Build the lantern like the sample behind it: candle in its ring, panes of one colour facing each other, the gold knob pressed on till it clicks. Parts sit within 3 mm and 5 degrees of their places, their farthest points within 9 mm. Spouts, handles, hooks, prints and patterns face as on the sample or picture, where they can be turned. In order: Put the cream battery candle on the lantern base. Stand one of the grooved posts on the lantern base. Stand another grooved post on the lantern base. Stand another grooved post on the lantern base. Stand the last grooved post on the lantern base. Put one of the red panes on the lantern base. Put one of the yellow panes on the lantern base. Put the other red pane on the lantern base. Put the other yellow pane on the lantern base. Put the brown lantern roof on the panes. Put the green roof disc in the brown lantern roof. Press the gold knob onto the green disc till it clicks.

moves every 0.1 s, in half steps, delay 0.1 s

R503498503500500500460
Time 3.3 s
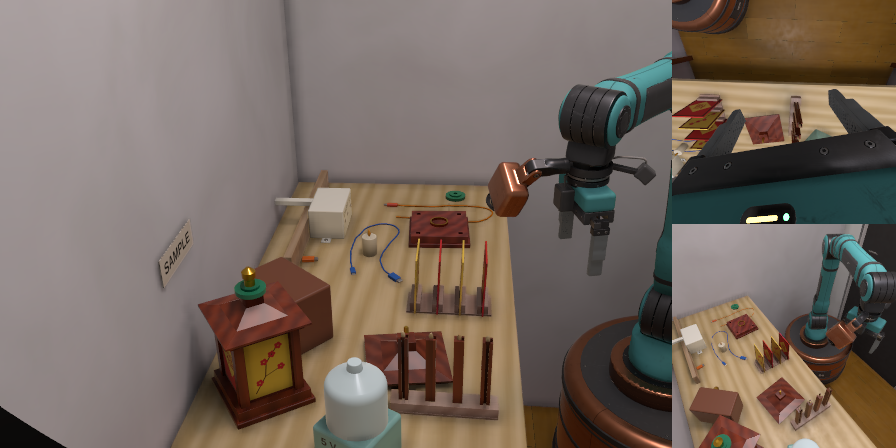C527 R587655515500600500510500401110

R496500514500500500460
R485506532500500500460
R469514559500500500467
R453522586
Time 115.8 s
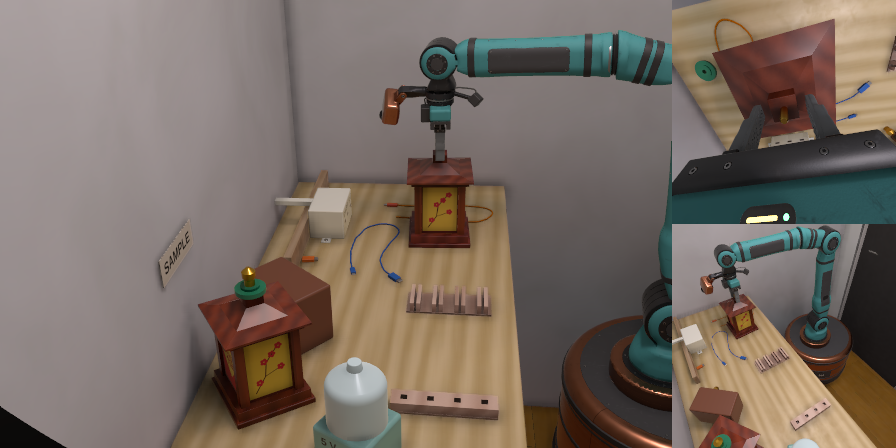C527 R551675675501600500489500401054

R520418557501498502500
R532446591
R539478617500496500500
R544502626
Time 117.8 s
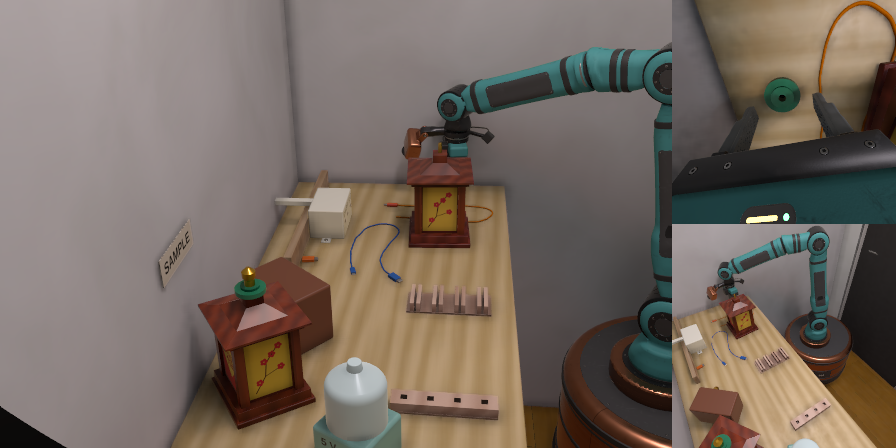C527 R569721726500600500498500400072

hold
hold
R503512500
R503528500
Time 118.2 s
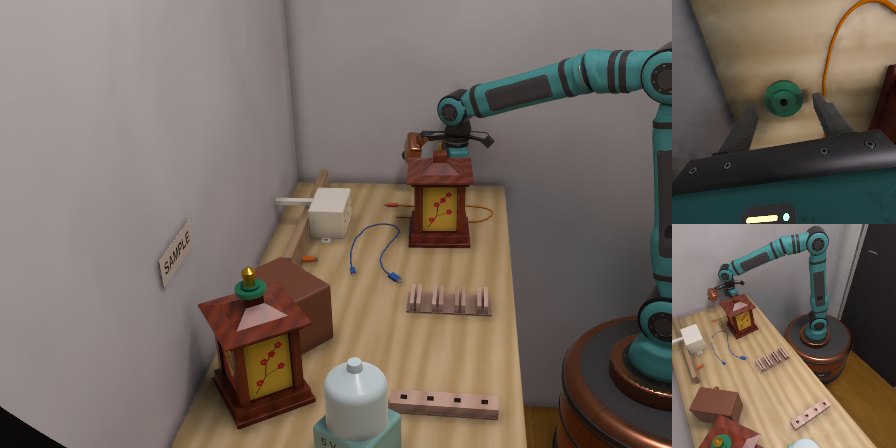C527 R569723726500600500498500400072

R503534500
R502528499
R503516497
hold
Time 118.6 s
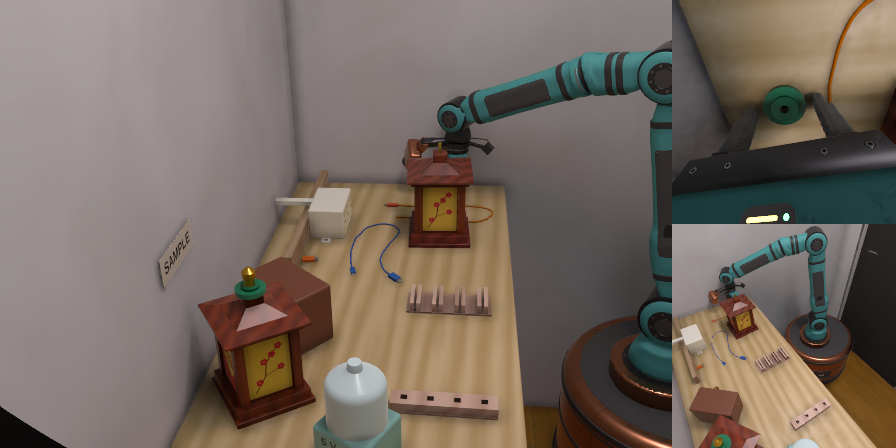C527 R569728726500600500498500400072

hold
R502498499500500500460
R502496499500500500460
R502496499500500500460
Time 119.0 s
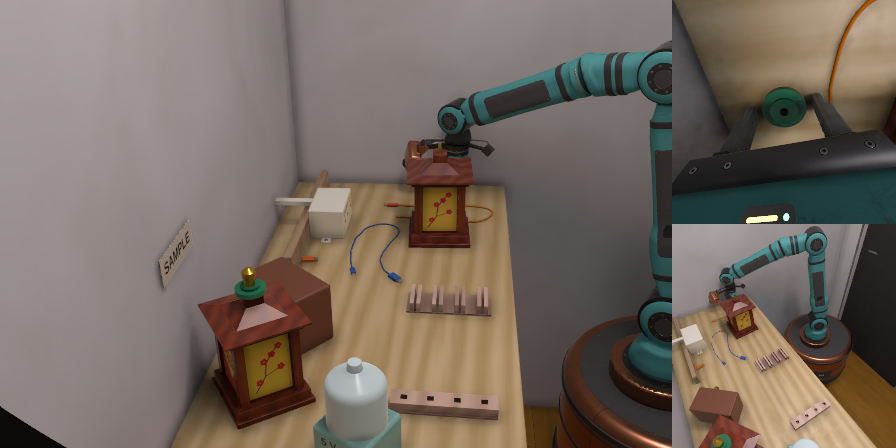C527 R569729726500600500498500400059

R502496499500500500460
R502498499500500500490
R502498499500500500490
R502498499500500500490
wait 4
R500476494500502500500
R498452491500506500500
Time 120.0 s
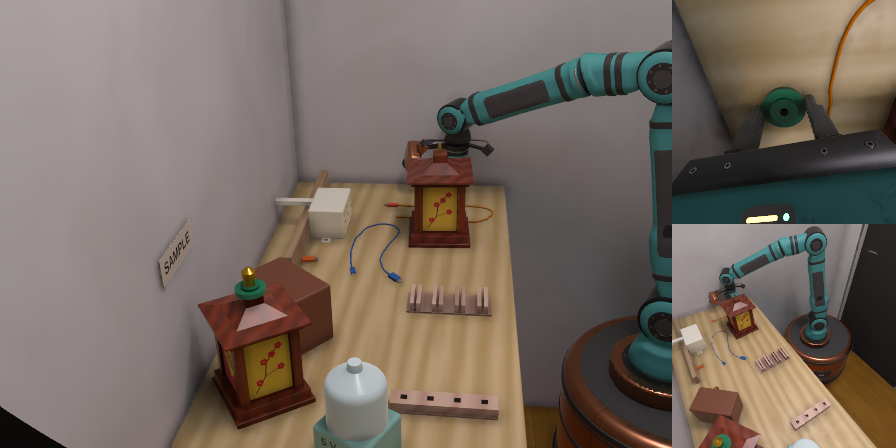C527 R569729726500600500498500400052

R495416483501514502500
R493392477500522500500
R489374470500528500500
R487368464500530500500
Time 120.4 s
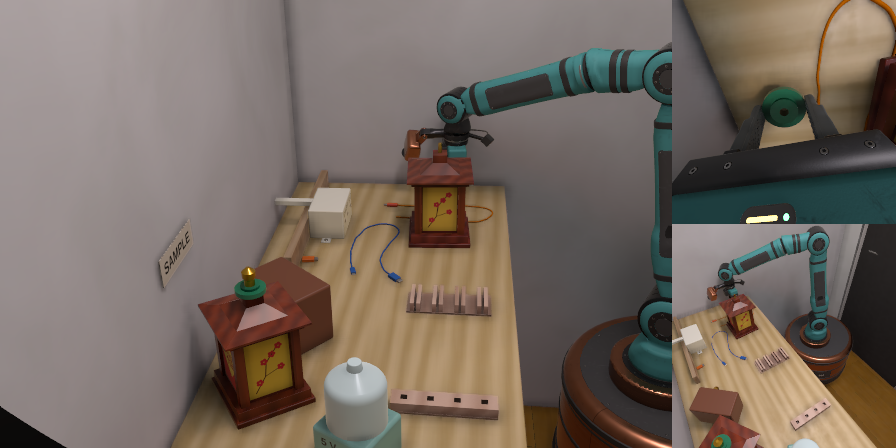C527 R568718724500600500491500400052

R486368457500532500500
R485368449500532500500
R482370444500534500500
R480374438500534500500
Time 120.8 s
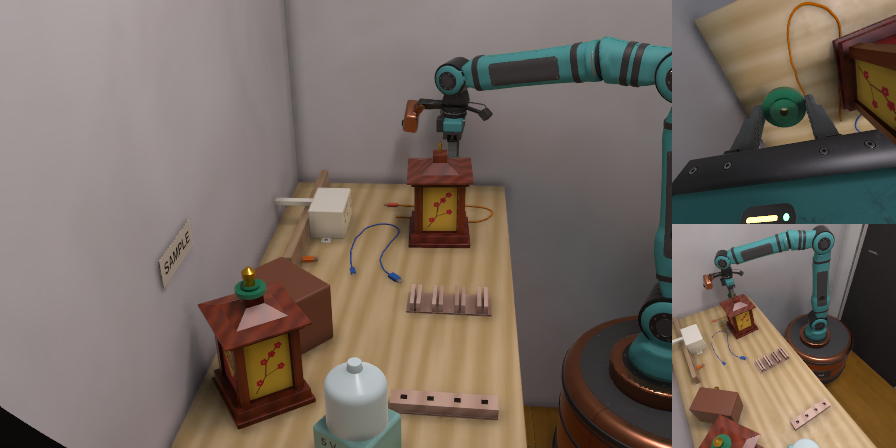C527 R566697718500600500473500404052

R478380429500534500500
R474388419500532500500
R472400407500532500500
R469410397500532500500
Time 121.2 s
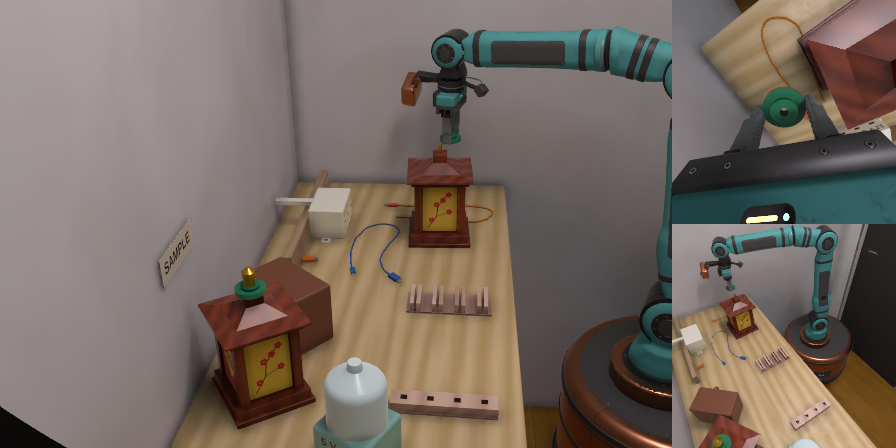C527 R562677707500600500455500411052

R466422389497532500500
R465434384497532500500
R468456387497530500500
R471478397500526500500
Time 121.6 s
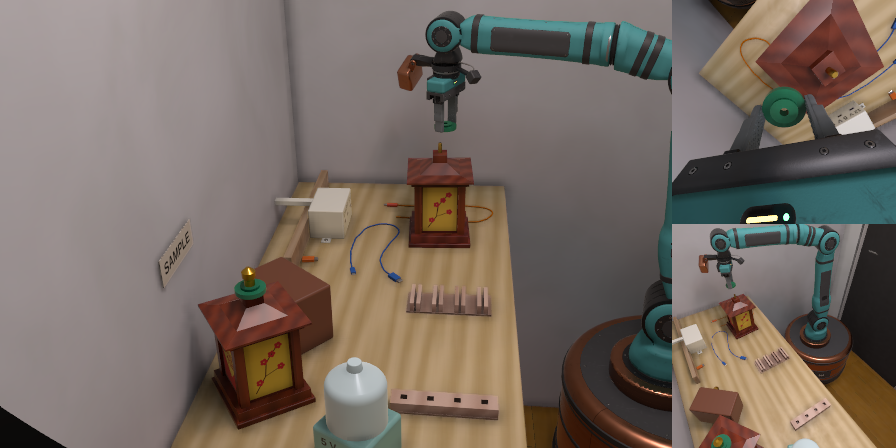C527 R557665692500600500441500419052

R479504425500522500500
R489522454500516500500
R496522480
R501514492498504501500
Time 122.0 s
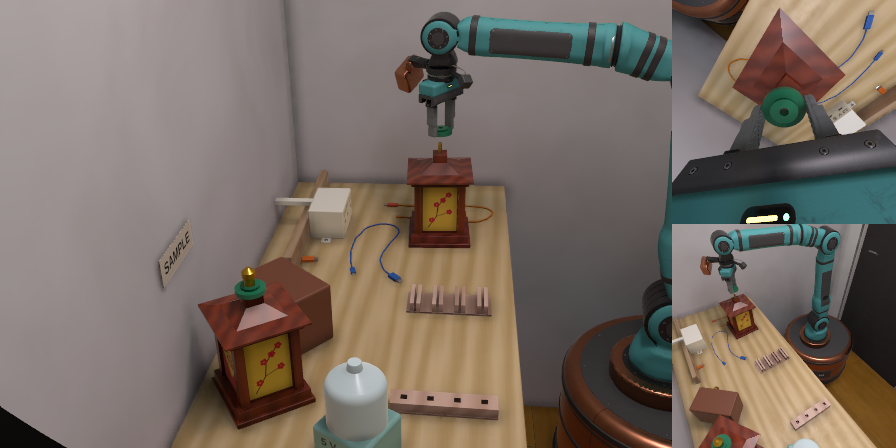C527 R552662675501600500429501430052

hold
hold
hold
R502502499
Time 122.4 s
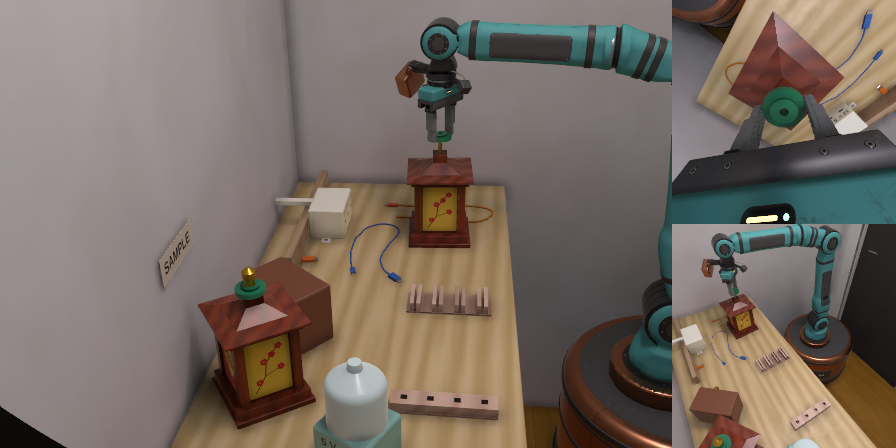C527 R551665674500600499428500431052

R502508499
R503514497
R503516497
R503516497
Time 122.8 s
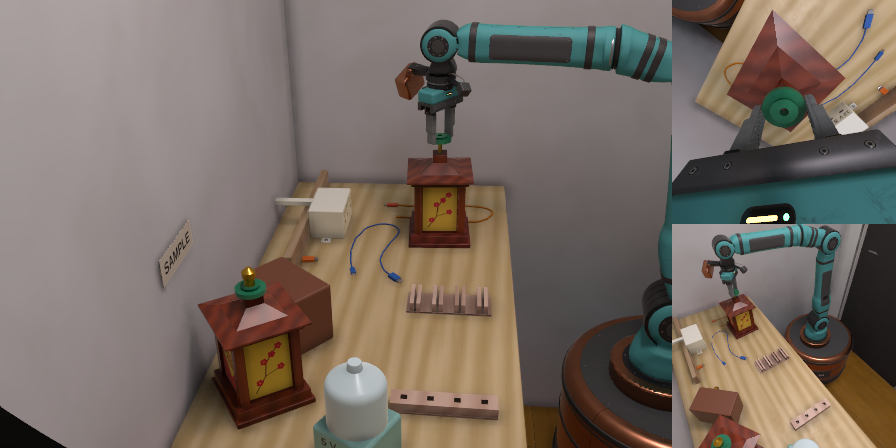C527 R551666674500600499428500431052

R502518499
R502522499
R502524499
R504526499
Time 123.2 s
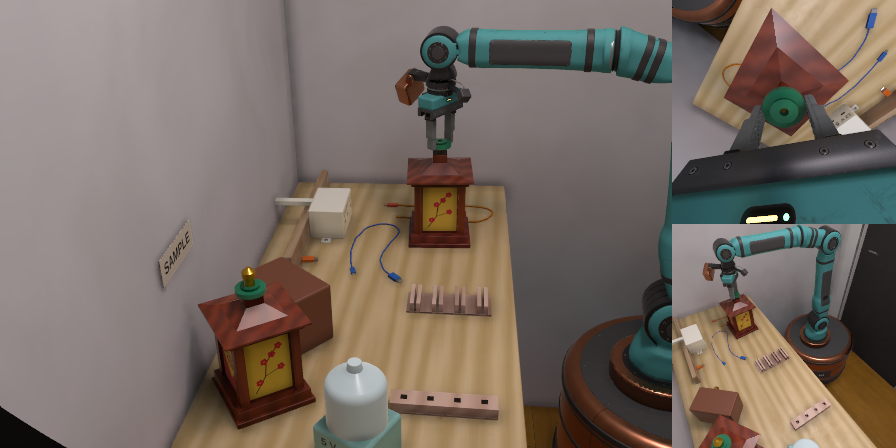C527 R551670674500600499428500431052

R504522499
R502514499
R502506499
hold
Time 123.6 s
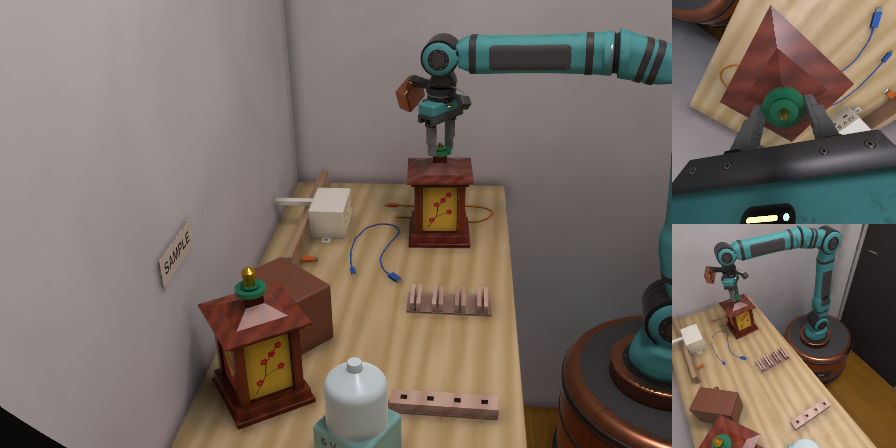C527 R552673674500600500428500431052

hold
R502498499500500500520
R502494499
R502492499
R504484499
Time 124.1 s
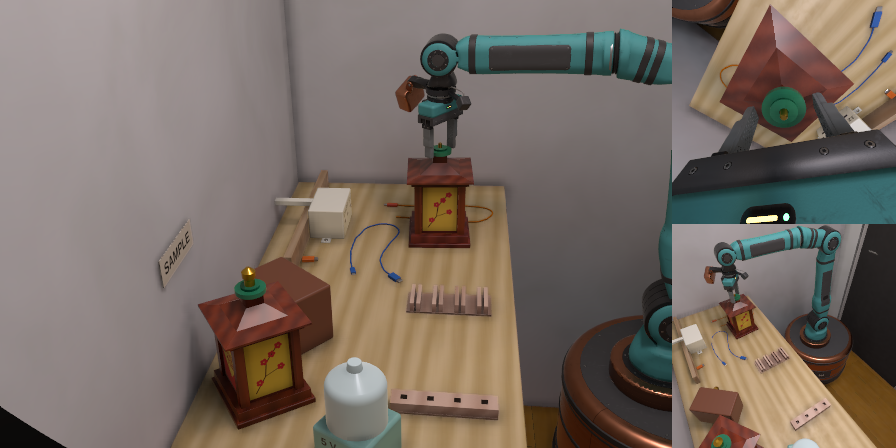C527 R551674674500600499428500431072

R504470499
R500450497500502500500
R487426485499510498500
R469418468497518497470
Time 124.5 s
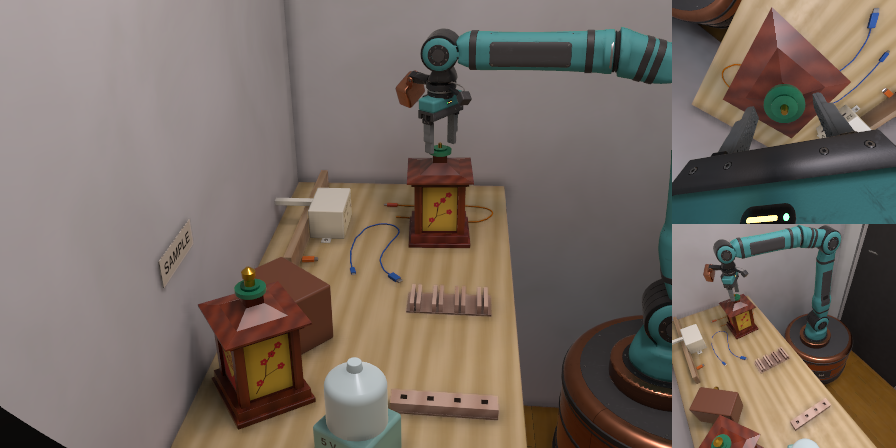C527 R552670674500600499428500431072

R444444445496526495500
R424486426493532495500
R412528415492536494500
R409552412490538495500
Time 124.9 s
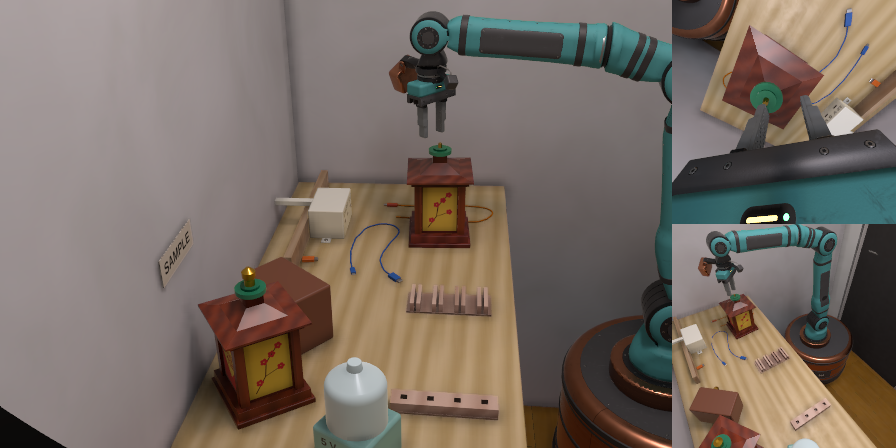C527 R544660667502600497419500441042

R411564413490538495500
R412570415490538495500
R413574416489538496500
R413574416490538498500
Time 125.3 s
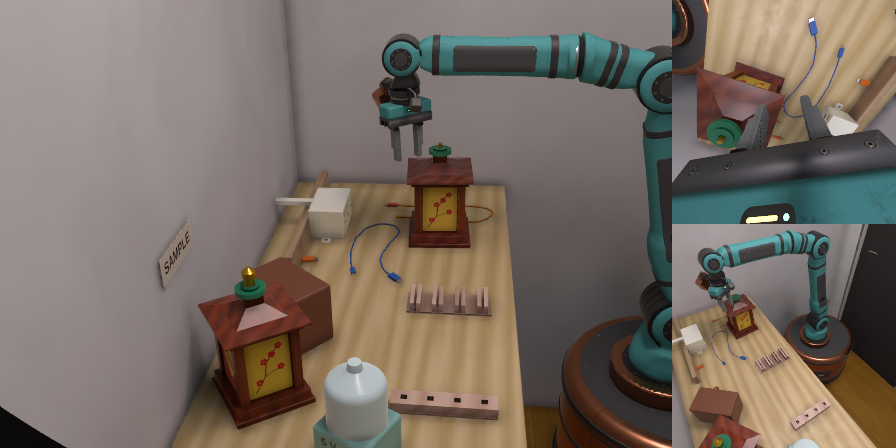C527 R530668655504600492410500457042

R413574416490538498500
R413572416490538498500
R413574416489538499500
R412572418490538501500
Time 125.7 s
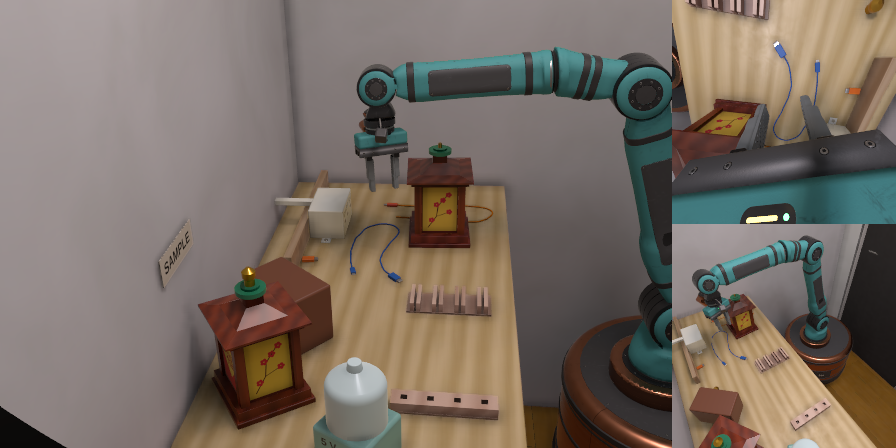C527 R516681641504599486402500478042

R413572416490538501500
R412572418490538501500
R412574418489536502500
R410572419489536502500
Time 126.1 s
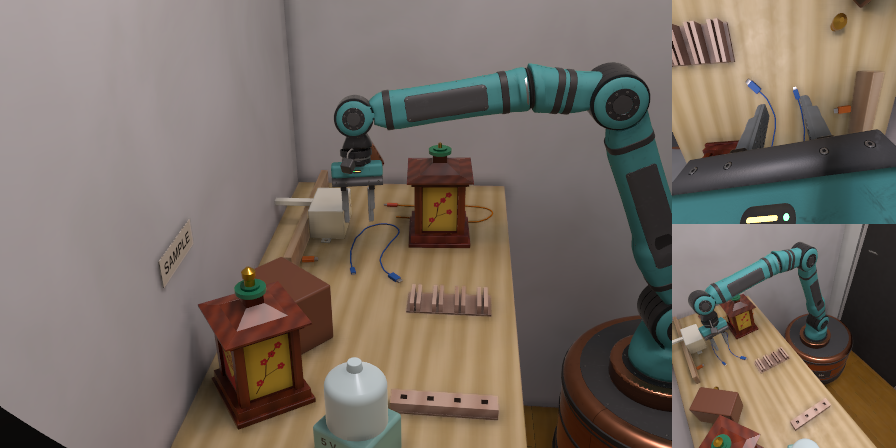C527 R499695626500598480400500503042

R410572419490538504500
R410570422490538504500
R415564428490534504500
R423556437493530504500
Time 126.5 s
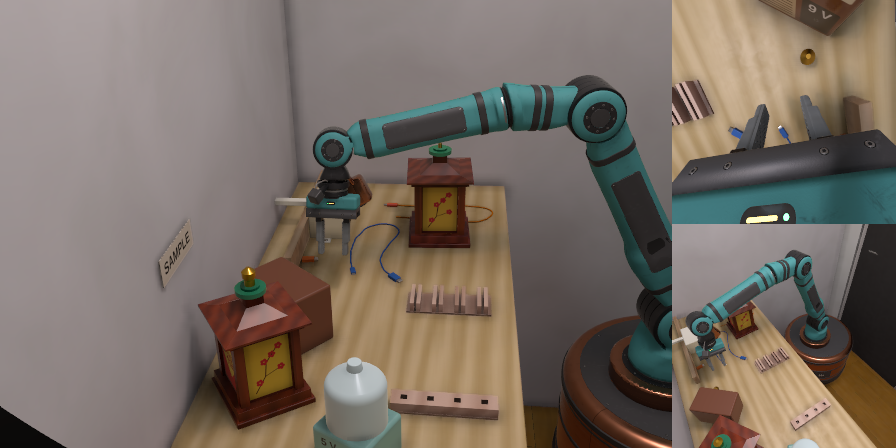C527 R484708612494597475403500524042

R438542451494524502500
R456528464495518504500
R474516480497510503500
hold
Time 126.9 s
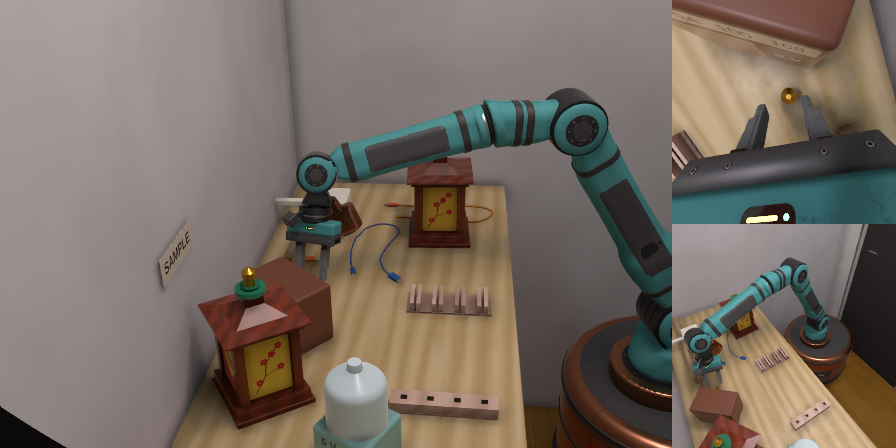C527 R472716603489595472408500539042

R497500497
hold
hold
hold
hold
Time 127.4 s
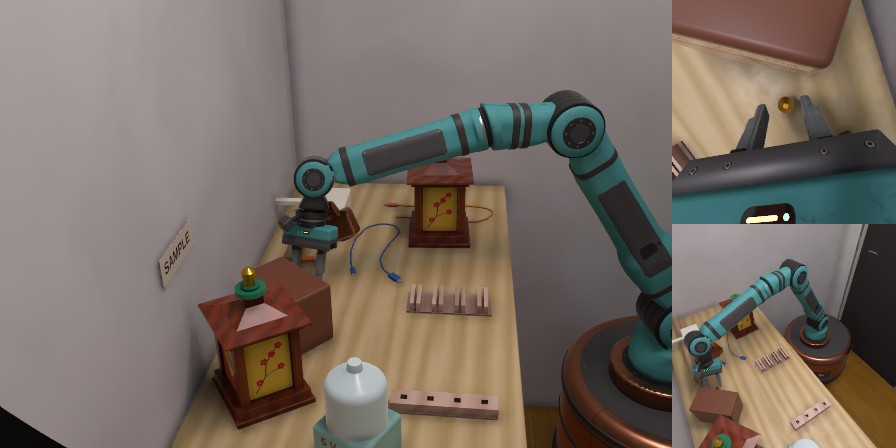C527 R470717602487595472409500540042

R503496503
hold
hold
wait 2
R500512500
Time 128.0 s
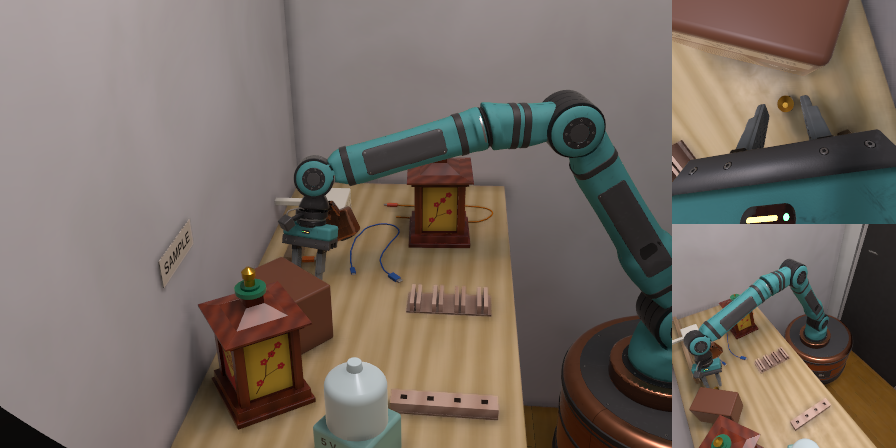C527 R470717602487595472409500540042

R502526499
R503538500
R503540500
R503534500
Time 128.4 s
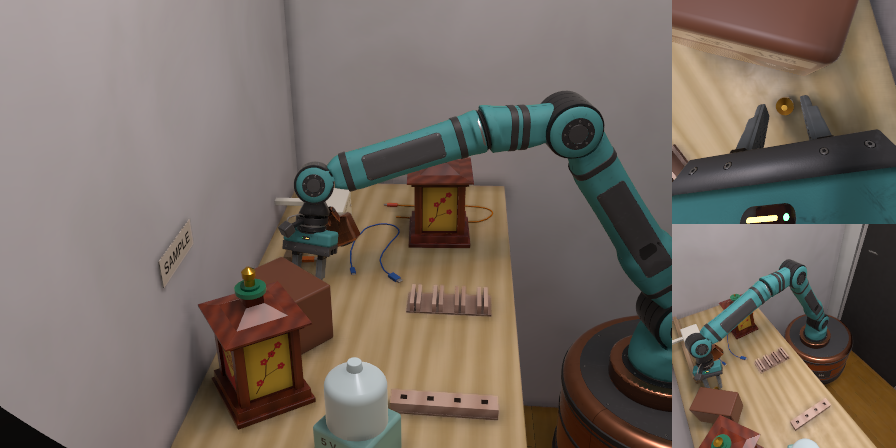C527 R470721602487595472409500540042

R501526502500502500500
R500514500
hold
R503500500
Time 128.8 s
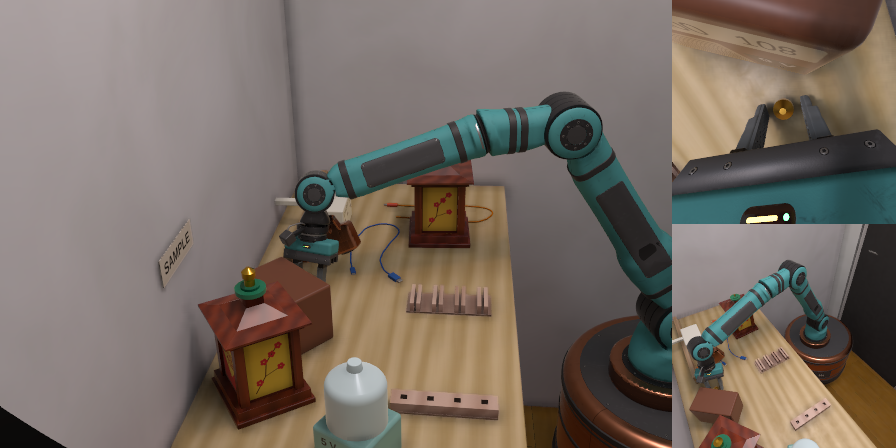C527 R470726602487595472409500541042

R503498500500500500460
R503498500500500500460
R503496500500500500468
hold
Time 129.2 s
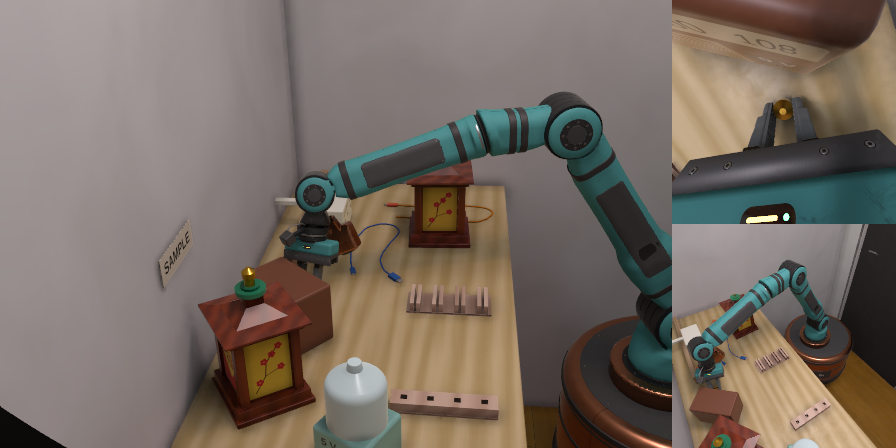C527 R470726602487595472409500541023

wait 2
R503476503
R507452508500498500500
R516418518
R527394527500496500500
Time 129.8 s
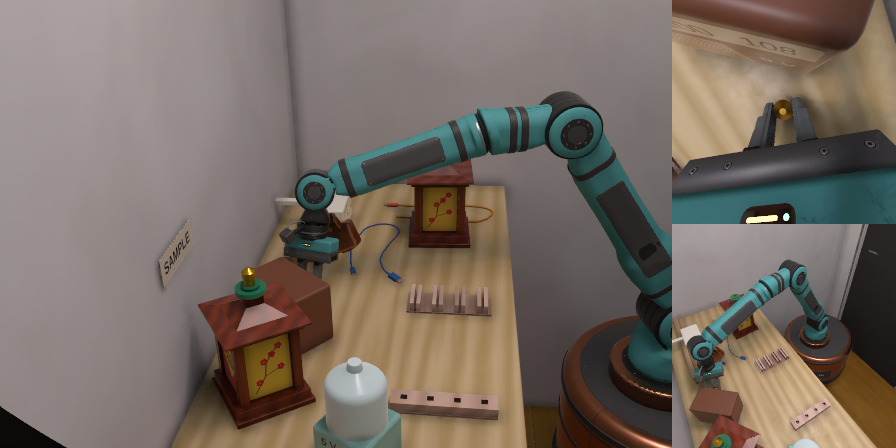C527 R471724602488595472409500541022

R541382541
R555382550500496500500
R567388561500496500500
R576398569500494500500
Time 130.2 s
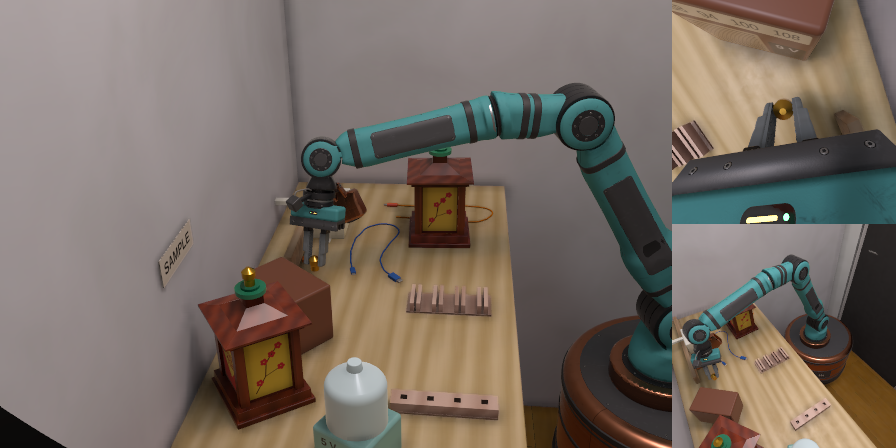C527 R475708607488595472408500540022

R583408574
R587416578500496500500
R592422581500496500500
R594428583500496500500
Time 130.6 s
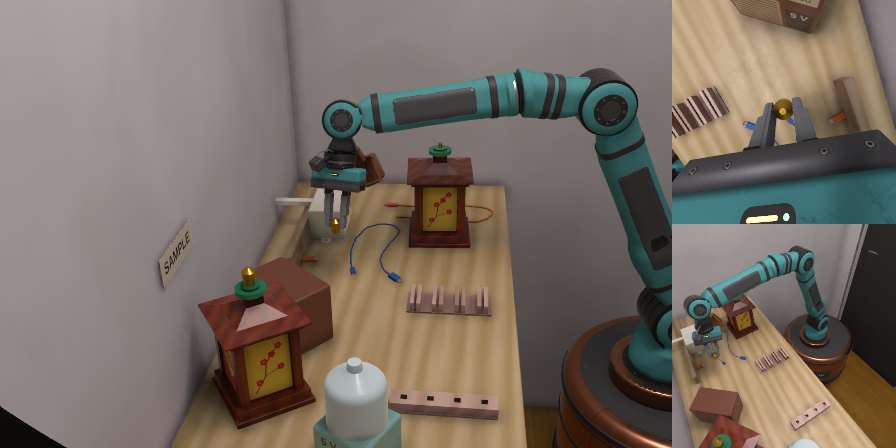C527 R489690620489595471407500537022

R598434584500496500500
R599440586500496500500
R602444586502494499500
R602446586
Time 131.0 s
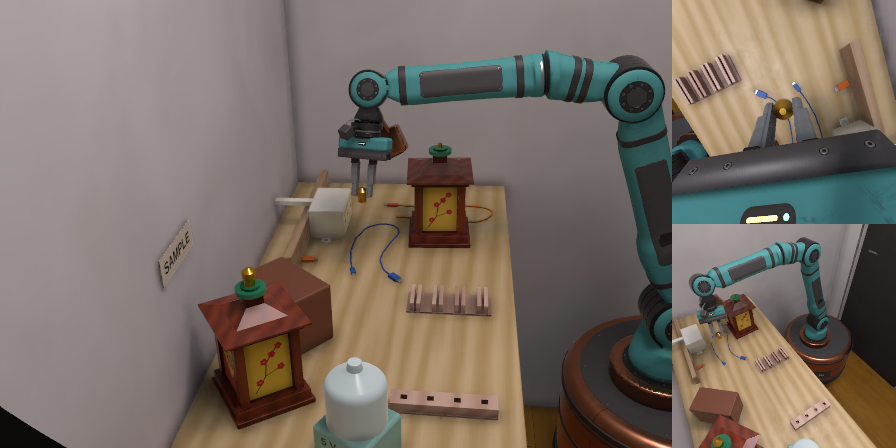C527 R505679634489595471406500535022

R602446586502496499500
R602448586500496500500
R602448586500496500500
R604448585500494500500
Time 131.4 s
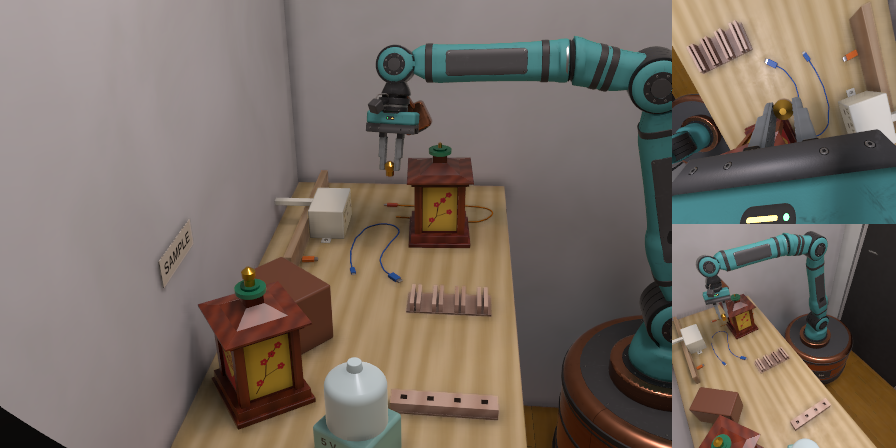C527 R521671649490595471405500532022

R604448585
R601450585502496499500
R597458580502496499500
R586472571502496499500
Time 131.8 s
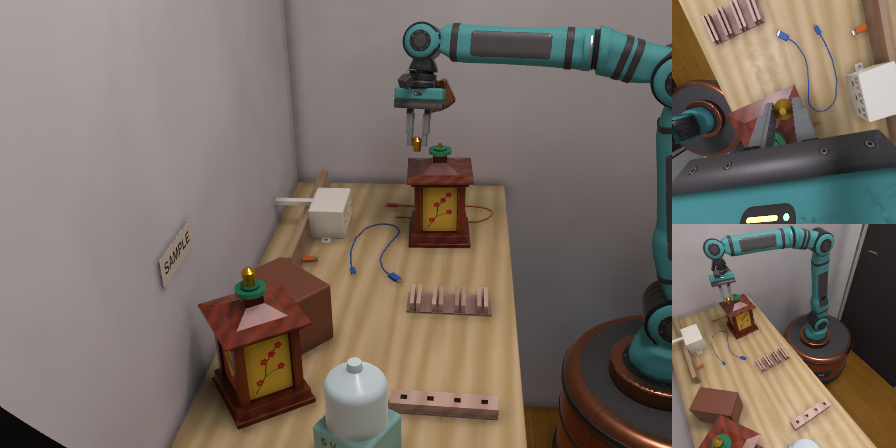C527 R536664661490595470405500530022

R566494554
R544510536
R524514519
hold
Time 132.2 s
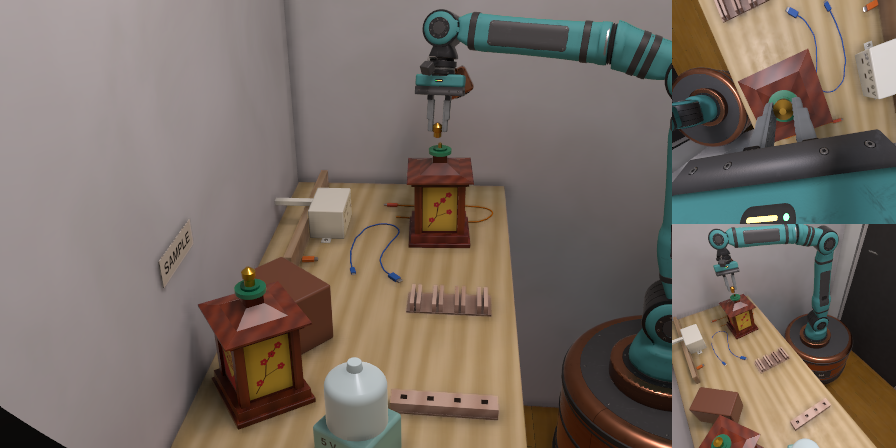C527 R549660673491595470404500528022

hold
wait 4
R502498496
hold
hold
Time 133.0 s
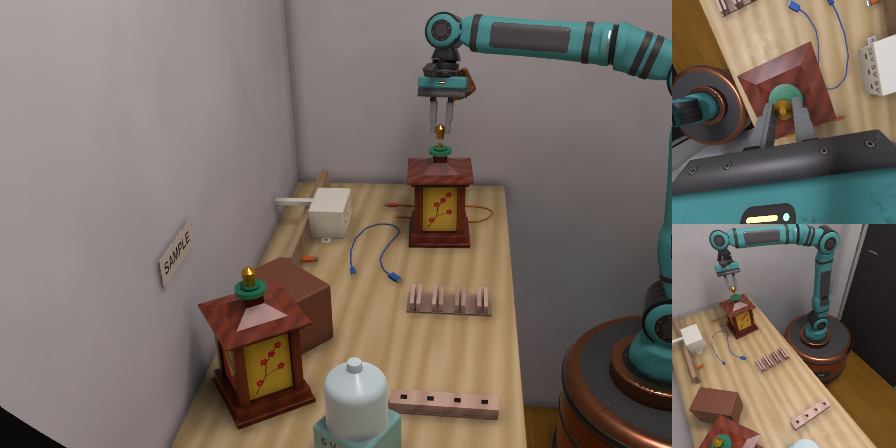C527 R551662675491595470404500528022

hold
hold
R503502497
R502506499500498500500
R502512499
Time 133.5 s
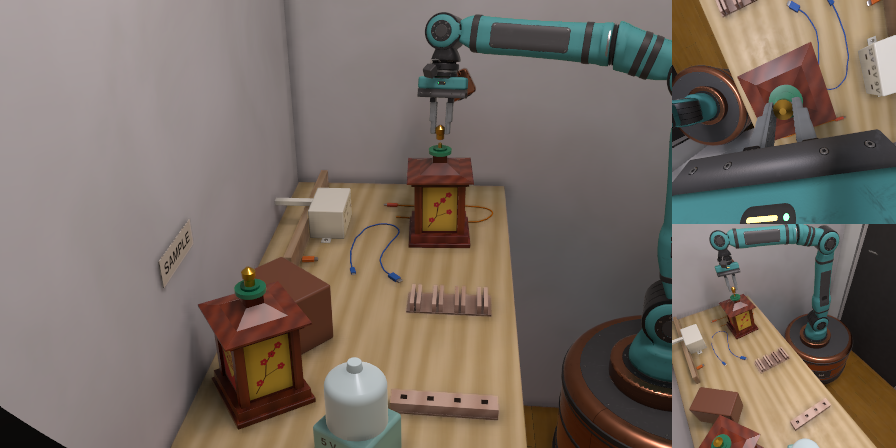C527 R551662674491595470404500528022

R502514499
R503514497
R503514497
R503514497
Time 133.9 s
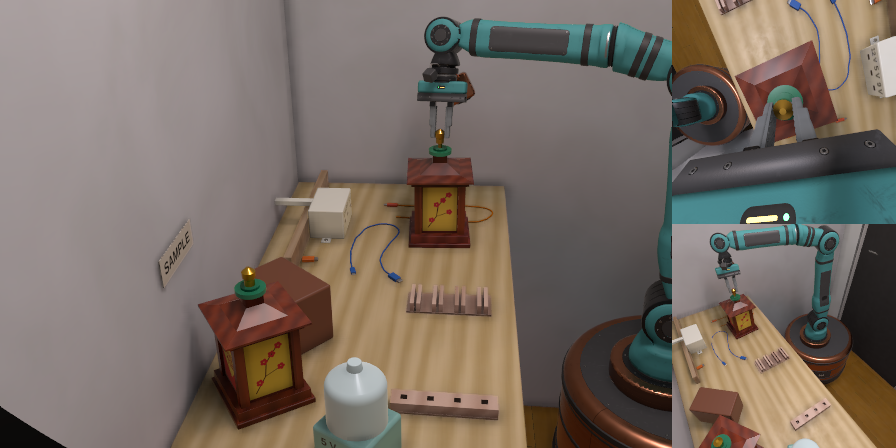C527 R551665674492595470404500527022

R502514499
R502510499
hold
hold
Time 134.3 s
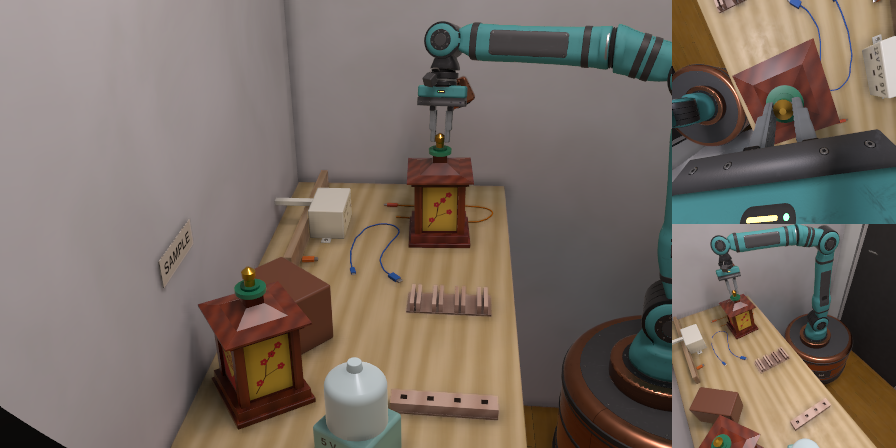C527 R551667674492595470404500527022

R502506499
R502512499
R500518497
R500524497
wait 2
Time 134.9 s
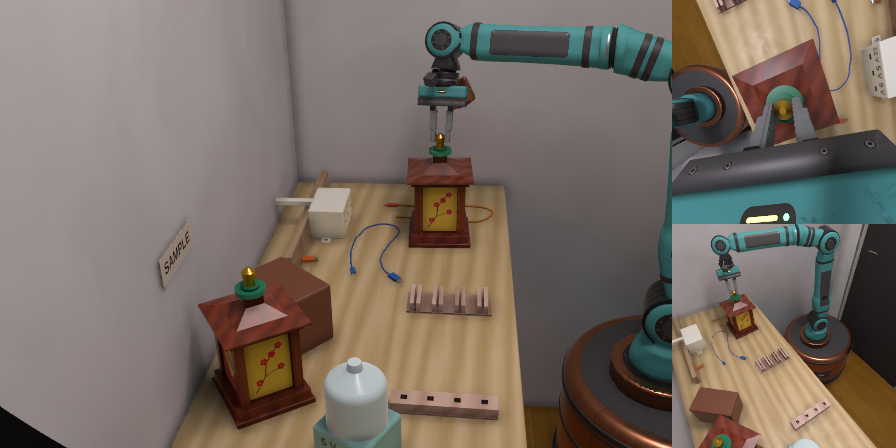C527 R551667674491595470404500527022

R500524497
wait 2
R500530497
R500534497
R499536496
hold
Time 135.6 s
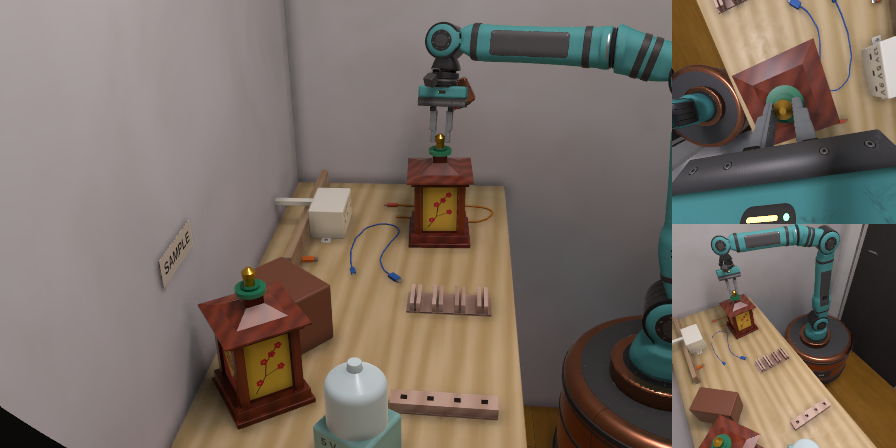C527 R551667674491595470404500527022

hold
R500516497
R503500500
R503496500
R504496499500500500520
hold
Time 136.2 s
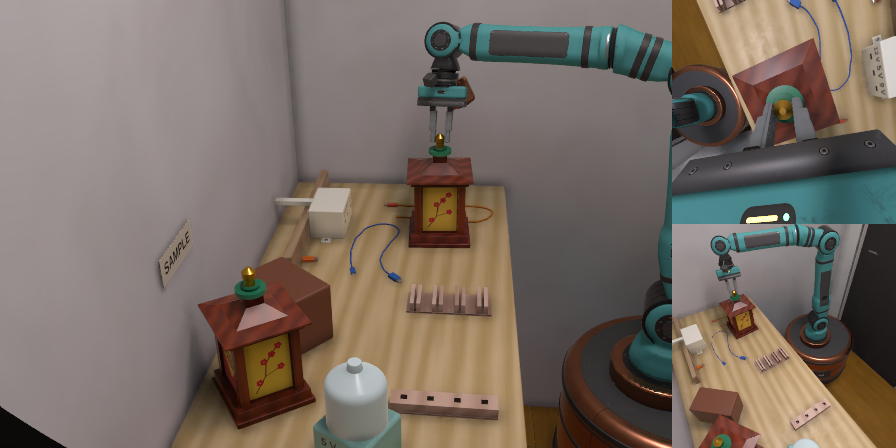C527 R551667674492595470404500527022

R506494498
R504492499
R502486499
R502470499
